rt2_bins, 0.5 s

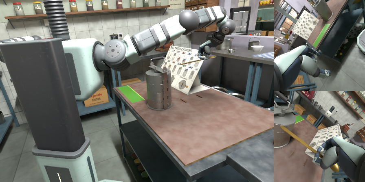R 419 -570 1040, -6 21 -98, 87 48 5, 1, tips 14 28 91, 16 46 92, 5 37 56, -8 35 51. L 440 305 974, -1 -1 -100, -38 93 0, 39, tips 13 -4 105, 12 -75 105, 5 -37 62, -8 -34 55. Base. Camera -573 -446 1268, 90 23 -37, 21 -97 -9

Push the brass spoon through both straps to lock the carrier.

0 128 128 128 128 128 128 255 128 128 128 128 128 128 128 128 128 128 128 128 128 128 128 128 128 128 130 128 128 128 128 128 128 128 128 128 128 128 128 135 164 75
